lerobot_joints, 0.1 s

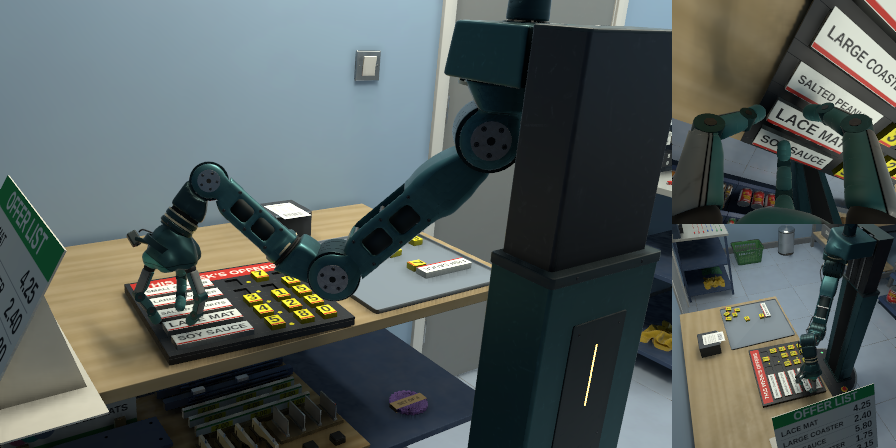R joints -51 36 93 22 -96 153, 370 418 836, -1 -2 -100, -5 -100 2, 52, tips 0 -34 152, 30 17 152, -30 17 152. Torso joints 548. Base. Camera -674 781 1377, 79 -52 -32, -54 -84 5
{"j1.pos": -50.7, "j2.pos": 36.4, "j3.pos": 93.4, "j4.pos": 22.2, "j5.pos": -96.4, "j6.pos": 153.0, "grip.pos": 35, "thumb_x.pos": 0.0, "thumb_y.pos": -33.7, "thumb_z.pos": 152.5, "index_x.pos": 29.9, "index_y.pos": 17.2, "index_z.pos": 152.4, "middle_x.pos": -30.0, "middle_y.pos": 17.3, "middle_z.pos": 152.4, "t1.pos": 547.5, "forward.pos": 0.0, "left.pos": 0.0, "turn_left.pos": 0.0}

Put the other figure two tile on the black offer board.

{"j1.pos": -50.4, "j2.pos": 36.7, "j3.pos": 93.1, "j4.pos": 21.6, "j5.pos": -96.9, "j6.pos": 151.1, "grip.pos": 30, "thumb_x.pos": 0.0, "thumb_y.pos": -29.7, "thumb_z.pos": 152.5, "index_x.pos": 25.9, "index_y.pos": 15.3, "index_z.pos": 152.4, "middle_x.pos": -26.0, "middle_y.pos": 15.3, "middle_z.pos": 152.4, "t1.pos": 547.5, "forward.pos": -0.1, "left.pos": 0.0, "turn_left.pos": 0.0}
